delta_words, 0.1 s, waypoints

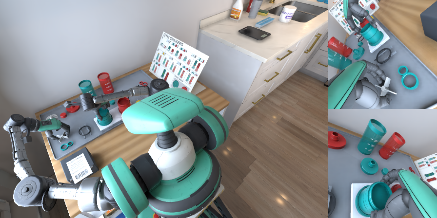R -354 702 589, 0 100 0, -5 0 100, 65, tips 15 7 125, 23 87 125, 6 87 125, -10 43 56, -22 41 51. L -561 759 478, 0 100 1, -79 1 -62, 33, tips 15 -23 124, 24 -71 126, 6 -71 125, -10 -40 66, -22 -39 59. Base. Camera 786, -1 75 66, 100 2 0

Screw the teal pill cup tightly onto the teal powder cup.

R right 2 up 4 tipaway 0 open 1t500499500i500501500m500501500r500499500l501499502 L down 1 away 1 tipaway 0 open 1t500500500i500500500m500500500r500500500l501500499 B500501500
